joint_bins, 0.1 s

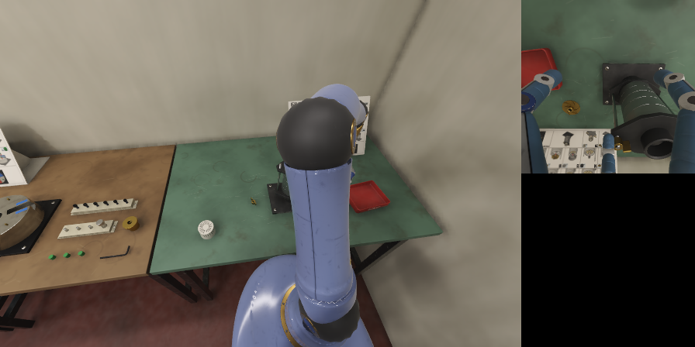R joints -29 23 -64 110 24 61 -104, 430 -157 1083, 1 0 -100, 50 86 1, 125, tips 0 -71 147, 61 35 147, -61 36 147. Torso joints 595. Base. Head -9 49. Camera 18 139 1616, 65 -10 -75, -15 -99 0

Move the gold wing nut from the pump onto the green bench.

130 131 131 123 130 130 129 225 128 128 128 128 128 128 128 128 128 128 128 128 128 128 128
